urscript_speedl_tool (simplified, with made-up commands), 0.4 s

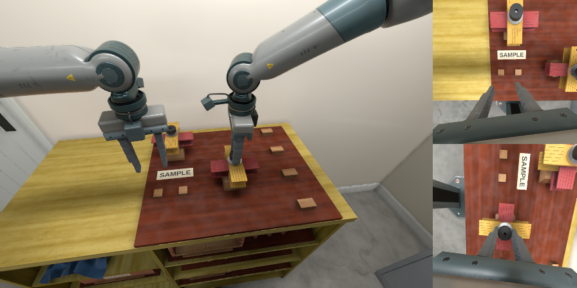R 61 406 392, 0 100 0, -4 0 100, 36. L -177 368 321, -1 100 0, 96 0 26, 59. Base. Camera 558, 0 67 74, 100 0 0

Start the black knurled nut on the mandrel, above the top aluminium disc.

right: speedl(in_tool([0.002, 0.000, 0.000, 0.01, 0.01, -0.67]), a=5)
right: rq_move(163)
left: speedl(in_tool([0.000, 0.000, 0.000, 0.00, 0.00, 0.00]), a=5)
left: rq_move(137)
set_base([0.000, 0.000, 0.000])
